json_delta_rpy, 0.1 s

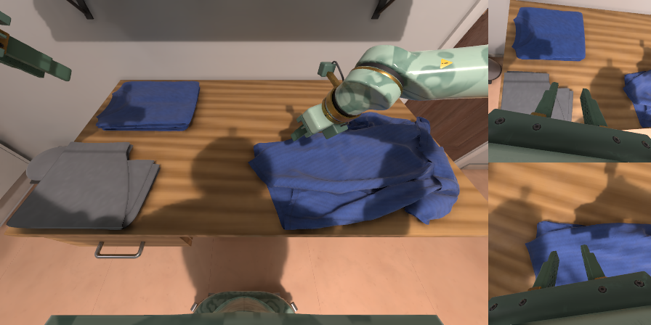R 542 -154 879, 37 22 -90, 48 -88 -1, 38. L 487 308 1071, 55 -12 -83, -21 -98 0, 39. Base. Head 0 54. Camera 209 0 1211, 58 0 -81, 0 -100 0

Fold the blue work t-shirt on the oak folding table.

{"right": {"position": {"x": -3.3, "y": 18.7, "z": -7.3}, "rotation": {"roll": -0.5, "pitch": 0.5, "yaw": 0.8}}}
